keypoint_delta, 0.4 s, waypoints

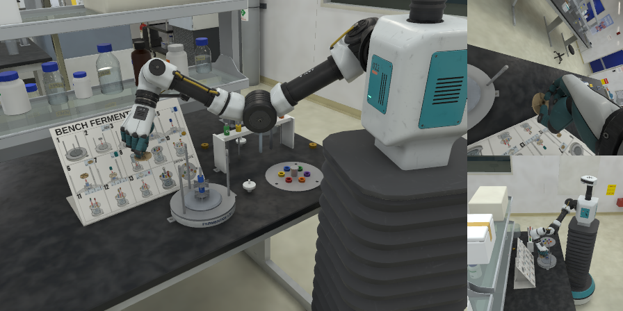R -278 503 982, -22 97 2, -10 0 -99, 5, tips 18 32 107, 18 60 108, 6 45 63, -10 42 56, -22 42 51. Base. Camera 710, -2 46 89, 100 4 0

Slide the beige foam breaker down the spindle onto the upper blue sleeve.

R495502501501501494502501504t500505497i502492496m500499501r500500500l501499501 B468510488
